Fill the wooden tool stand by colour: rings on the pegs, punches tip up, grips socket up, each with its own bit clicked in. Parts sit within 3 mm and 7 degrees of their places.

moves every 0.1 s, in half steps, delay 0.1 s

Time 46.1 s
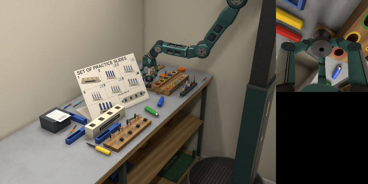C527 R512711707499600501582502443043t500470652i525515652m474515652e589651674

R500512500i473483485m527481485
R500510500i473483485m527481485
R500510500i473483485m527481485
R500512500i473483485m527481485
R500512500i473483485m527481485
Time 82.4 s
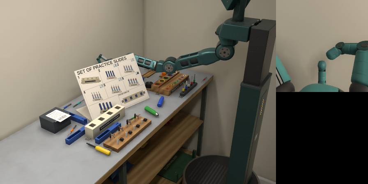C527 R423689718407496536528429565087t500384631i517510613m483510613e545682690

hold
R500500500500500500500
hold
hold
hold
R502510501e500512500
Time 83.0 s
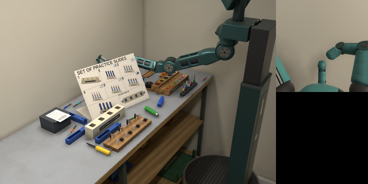C527 R423689718407495536529429564087t500384631i517510613m483510613e544682689

R502526501e500530500
R500544500e500544500
R500548500e500548500
R500542500e500544500
R500530500e500532500
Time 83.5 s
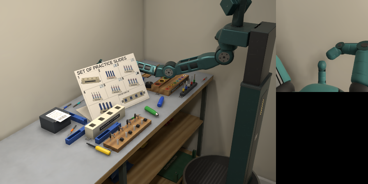C527 R423698718407496536529429565087t500384631i517510613m483510613e544689689

hold
hold
hold
hold
R499516498497498495500
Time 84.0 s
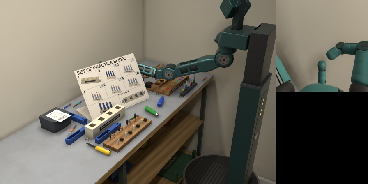C527 R423700718407495536529429564087t500384631i517510613m483510613e544693689

R497528495494498490500
R497530495496498493500
R499524498
R500518500
R500510500501500498500
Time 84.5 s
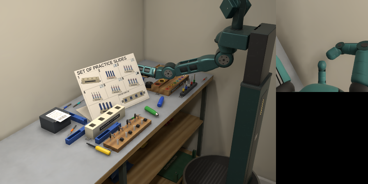C527 R422706717406500535525430567087t500384631i517510613m483510613e544691689

R502504492498496491500
R506504487496492484500
R508502488496490484500
R507502490498492485500
R508502492497494487500
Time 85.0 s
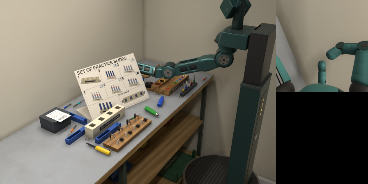C527 R423708715405510530515429569086t500385632i517510613m483510613e543691690

R510502494496494486500
R513502497497494487500
R513500499499494487500t500498499
R514502502497496489500
R515502504497498489500
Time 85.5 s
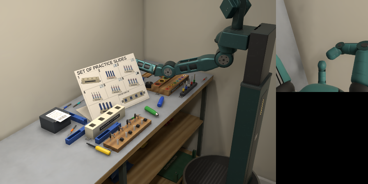C527 R426708714406521525503430571086t500384632i517510613m483510613e543690691

R517502507499500489500t500500499
R518502509499502489500t500501500
R520502512t500503501
R522500512501500498500t500502501
R520500516t500499500
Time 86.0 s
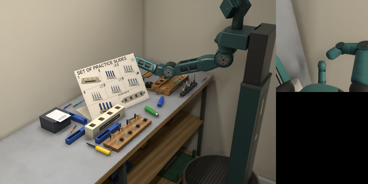C527 R430709716408529525499432573086t500385632i517510613m483510613e545691692

R520500518t500497499
R517500519
R516500519t500499499
R513500522t500501500
R510502524t500502501
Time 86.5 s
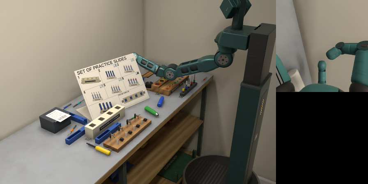C527 R435709720408529525498431573087t500384632i517510613m483510613e548696694

R508500525t500503501
R506498522t500500499
R503492513
R500484500t500498499
R497474495t500498499
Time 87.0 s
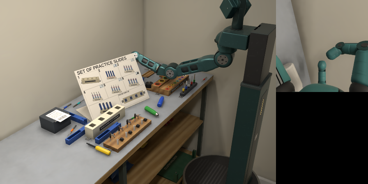C527 R437708726408529525498431573085t500386632i517510613m483510613e549695697

R499470496
R500478500
hold
hold
hold
R490506497504506485500
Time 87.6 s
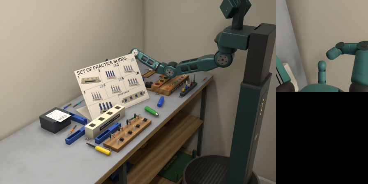C527 R437703725408529525498431573086t500384631i517510613m483510613e548693697

R483512495509510474500
R485514494508508479500
R495522496
R499518502
R502512501
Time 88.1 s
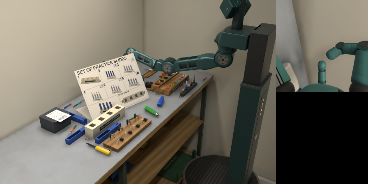C527 R435707724413539531493429570086t500384631i517510613m483510613e544685695

R513506497
R524502494
R526500495t500499500
R524500494
R521500493
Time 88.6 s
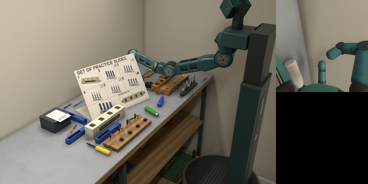C527 R438708724413539531493429570086t500384631i517510613m483510613e546692695

R519500491
R516502488501498498500t500501500
R514500487499496498500
R505492495t500501500
R499480504
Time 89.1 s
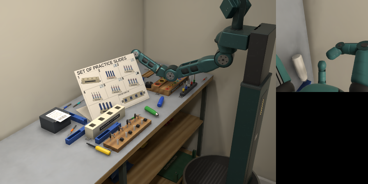C527 R443709721413540530491429570086t500385632i517510613m483510613e548698694

R496466505t500499499
R498458501
R500470500
hold
hold
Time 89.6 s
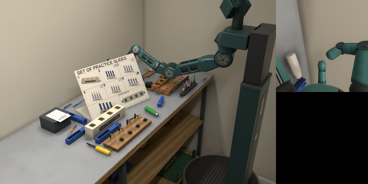C527 R443701721413540529491429570086t500385631i517510613m483510613e547694695

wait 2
R500500500i500500501m500500501
Rt500504504i503502512m497502512
Rt500513511i518510531m482510531
Rt500524517i541524538m459524538
Rt500525516i549528525m451528525
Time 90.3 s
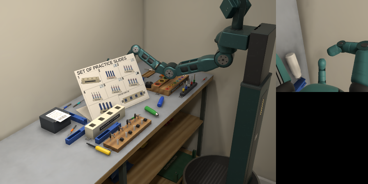C527 R443701722413540529491429570090t500390636i522512628m479512628e547694695

Rt500518510i534520509m466520509
Ri519511499m481511499
hold
hold
Rt500506500i498499500m502499500
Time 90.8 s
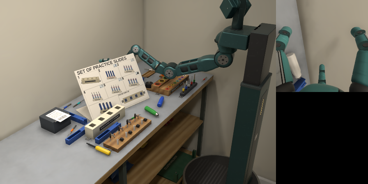C527 R443701722413540529491429570148t500416652i572542653m428541653e547694695

Rt500513500i492496500m508496500
Rt500512500i490494500m510494500
Rt500509500i491495500m509495500
Rt500505500i491495500m509495500
Rt500504500i491495500m509495500
Rt500504500i491495500m509495500
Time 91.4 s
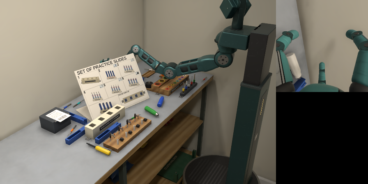C527 R443701722413540529491429570121t500431653i560535653m440535653e547694695

Rt500506500i491495500m509495500
Rt500507500i491495500m509495500
Rt500508500i490494500m510495500
Rt500508500i490494500m510494500
Rt500508500i490494496m510494496
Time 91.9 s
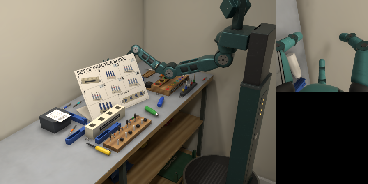C527 R443701722413540529491429570093t500441653i546527653m454526653e547694695

Rt500508499i490494490m510494490
Rt500508499i490494486m510494486
Rt500511495i490494488m510494488
Rt500512491i490494493m510494493
Rt500511488i491495497m509495497
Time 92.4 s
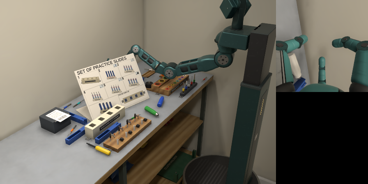C527 R443701722413540529491429570058t500455651i529517639m471517639e547694695

Rt500512489i495497499m505497499
Rt500510493i495497500m505497500
Rt500507497i496498500m504498500
Rt500505499
Rt500504500i498499500m502499500
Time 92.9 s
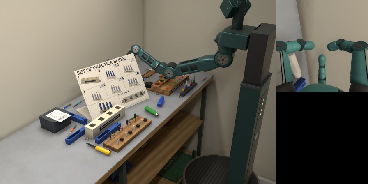C527 R443701722413540529491429570033t500472637i520511637m480511637e547694695

Rt500505500
Rt500503499i498499499m502499499
Rt500507496i491495494m509495494
Rt500501499i499499499m501499499
Rt500504498i495497497m505497497
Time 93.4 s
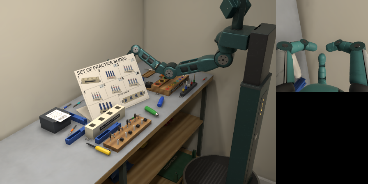C527 R443701722413540529491429570020t500479635i515509635m485509635e547694695

Rt500499502i505503503m495503503
Ri504502503
hold
Rm498501501
hold
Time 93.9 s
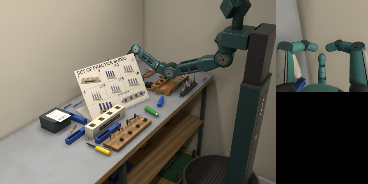C527 R443701722413540529491429570022t500480636i516509636m483510636e547694695

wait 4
R500494500
R498466499502498501500
R496432499504496501500
R497396497504496501500
R497374495504496501500
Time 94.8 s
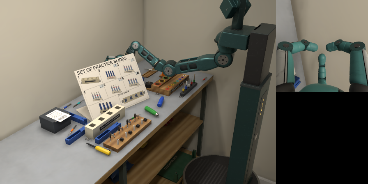C527 R442692721412539528490428569023t500480636i517510637m483510636e545690695

R497360495499498502500
R499360498495502503500
R498362499485510502500
R496368499475518501500
R500392492458526501500
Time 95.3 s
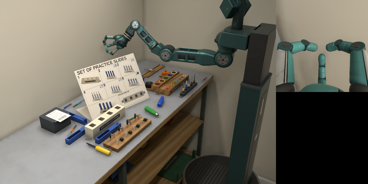C527 R441657721413539529494432573023t500480636i517510637m483510636e540665697

R505428483446532500500
R501480480438536497500
R495524480435536496500
R490562476433534494500
R490582475434532492500
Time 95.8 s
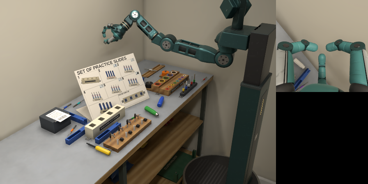C527 R442649716423556529518476595023t500480636i517510637m483510636e541648696

R493596467434530490500
R499606460432528490500
R503612453431526487500
R505618452431526485500
R505620454432526483500
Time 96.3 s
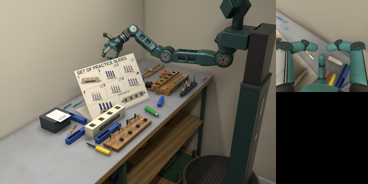C527 R441676706435575508543529586023t500480636i517510637m483510636e540667696

R508626455435526480500
R510628457438524477500
R511628461442524476500
R511608476458520480500
R510584486473514484500
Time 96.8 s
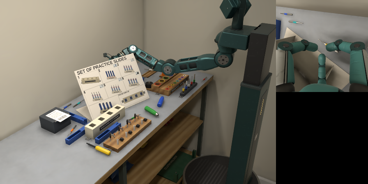C527 R444708694449582477567556549023t500480636i517510637m483510636e544688694

R505546495488506492500
hold
hold
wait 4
R500498500
hold
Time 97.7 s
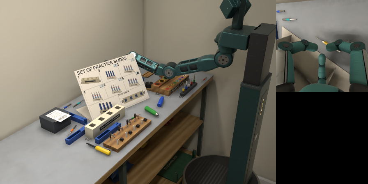C527 R445716693451583472572556541023t500480636i517510637m483510636e546693693

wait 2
Rt500502507i492495502m508495502
hold
Rt500502506i492495502m508495502
Rt500500503i492495501m508495501
Rt500499502i495497502m506497502
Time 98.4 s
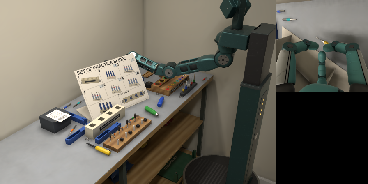C527 R445716693451583472572556541010t500482643i510506639m490506639e546692694

Ri498499503m503498503
Rt500499501i501500504m500500504
Ri502501505m499501505
Rt500499501i502501505m498501505
Rt500499501i503502505m496502505
Rt500499502i504502505m495503505
Rt500498503i504502504m496502504
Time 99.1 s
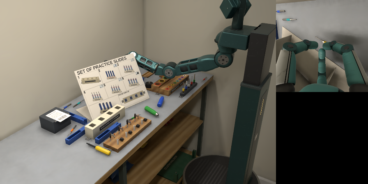C527 R445716693451583472572556541011t500480646i509505648m491505648e546692694

Rt500499501
R500504500t500498501
R502510499500502500500t500497502
R502512499t500496503
R501512498t500496503
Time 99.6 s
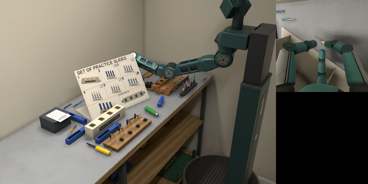C527 R445717693451583472572556541020t500476650i514508653m486508652e546693693

R501512498t500497502
R501514498
R500512500
R500510500
R502512501
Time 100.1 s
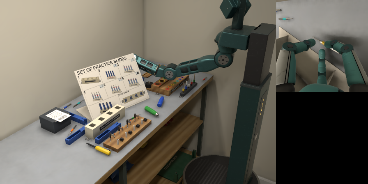C527 R445720693451583472572556541022t500473652i514508653m486508652e546695693

R500512500
R499512502
R500512500
R500512500
R500512500
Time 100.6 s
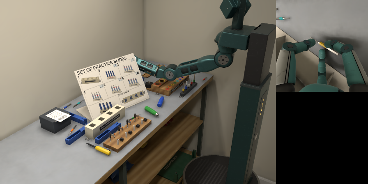C527 R445724693451583472572556541022t500473652i514508653m486508652e547696693

R500512500
R502512501
R500512500
R500510500
R500500500m499501500
